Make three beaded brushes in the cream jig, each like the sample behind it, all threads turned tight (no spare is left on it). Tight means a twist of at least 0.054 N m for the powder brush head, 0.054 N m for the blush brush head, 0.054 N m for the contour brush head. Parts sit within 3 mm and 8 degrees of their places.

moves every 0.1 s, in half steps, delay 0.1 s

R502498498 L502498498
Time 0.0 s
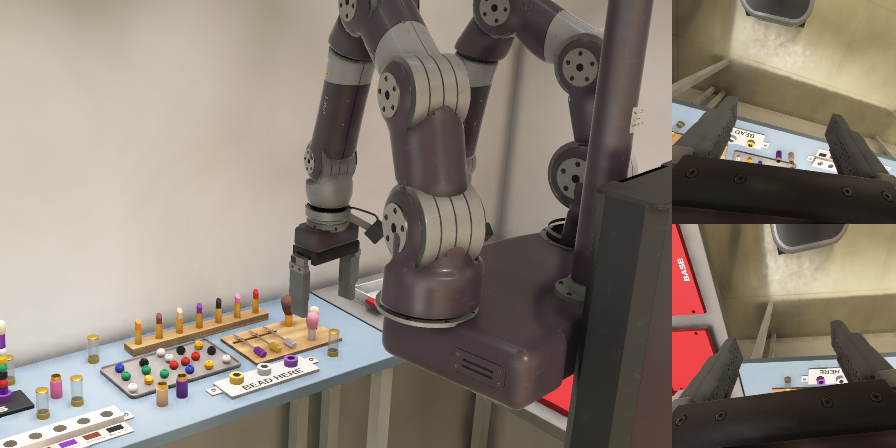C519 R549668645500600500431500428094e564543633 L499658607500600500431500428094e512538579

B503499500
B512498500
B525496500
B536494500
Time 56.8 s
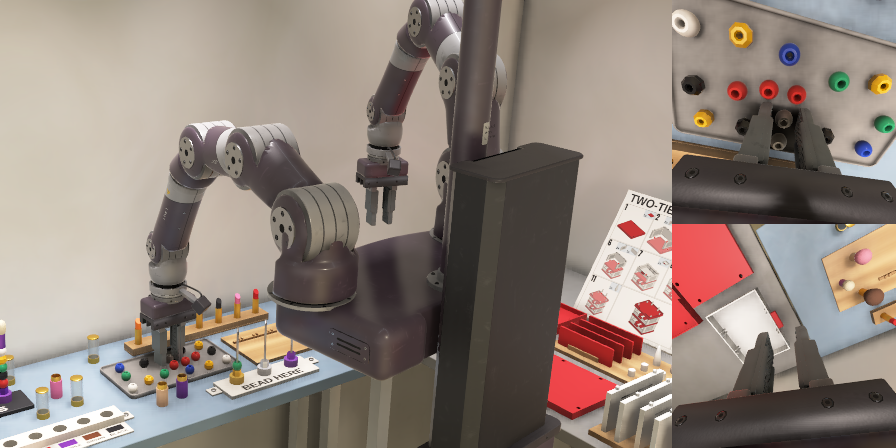C519 R526669738500600499407500462026e544558695 L427724682500600500426500433026e451609649

hold
L500498498500500500493
L500496498
L500482498502500500504
L500464496
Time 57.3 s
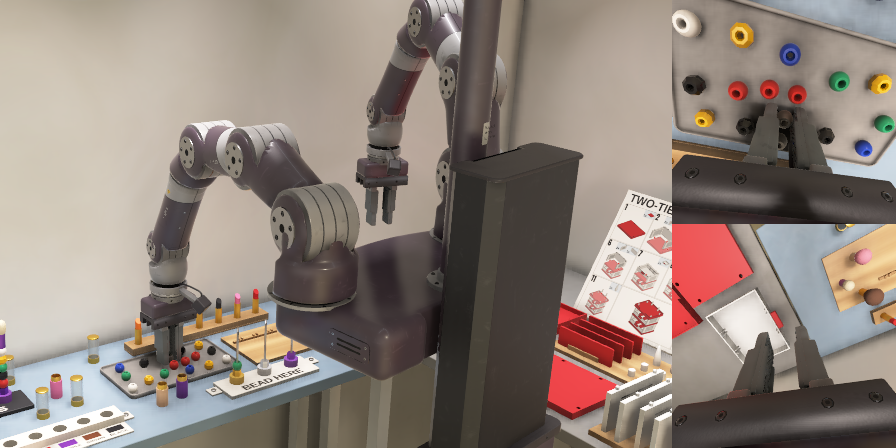C519 R526669738500600499407500462026e544558695 L427724683500600500426500433016e451609649

L500432496500502500500
L502408496
L508394494498504500500
L518394488
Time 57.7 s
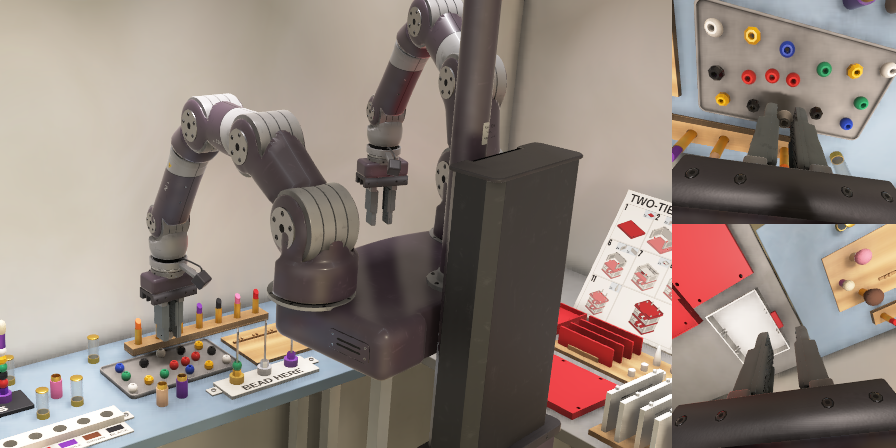C519 R526669738500600499407500462026e544558695 L428708682500600501425500434016e452597647

L542408477
L566428463500502498500
L587458453
L595482449498502498500
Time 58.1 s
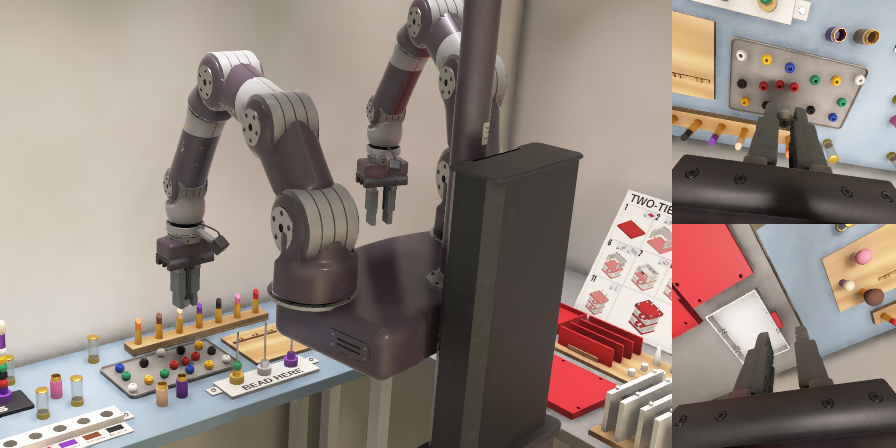C519 R526669738500600499407500462026e544558695 L438691677499600501424500435016e459578642

L597496447498504498500
Re500502500 L593500449498506498500e542470497
L571500461
L546500475500504500500
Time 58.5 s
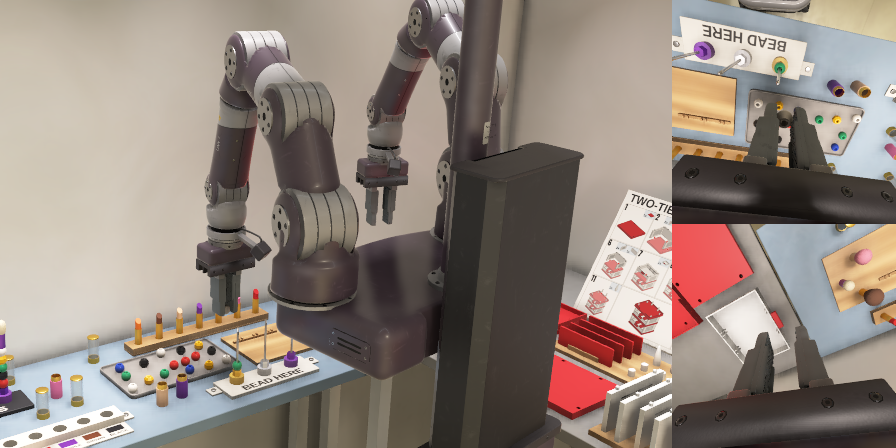C519 R526669738500600499407500462026e544559695 L457690667500600500422500437016e469570639

L524502486
L508500494
L500500496500500498500
hold
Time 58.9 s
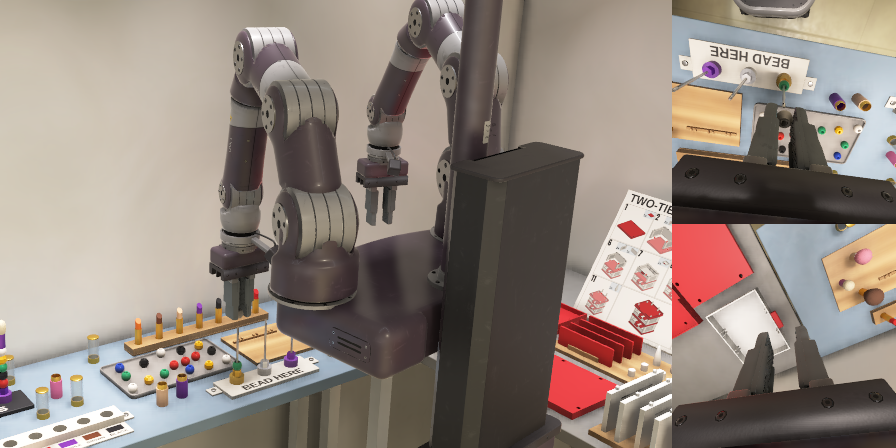C519 R526669738500600499407500462026e544559695 L461690664500600500421500438016e472568639

L500498498
L502500498
L502508498
L500520500
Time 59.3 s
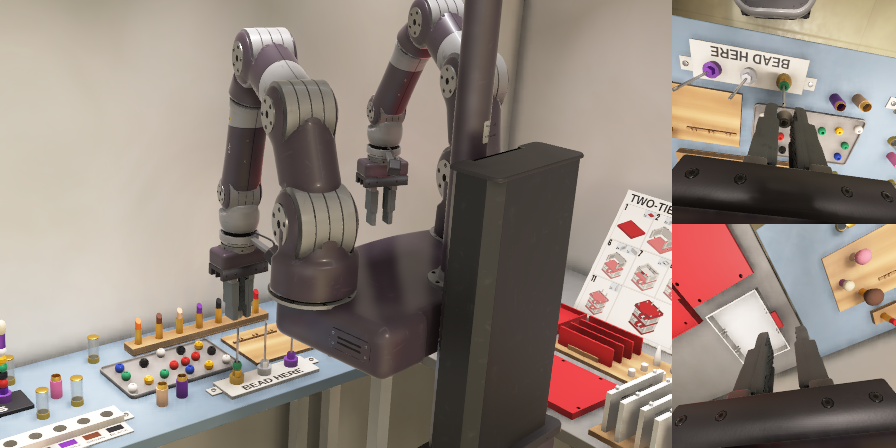C519 R526669738500600499407500462026e544559695 L461691664500600500421500438016e472569640

L500526500
L500528498
L500532498
L500542498
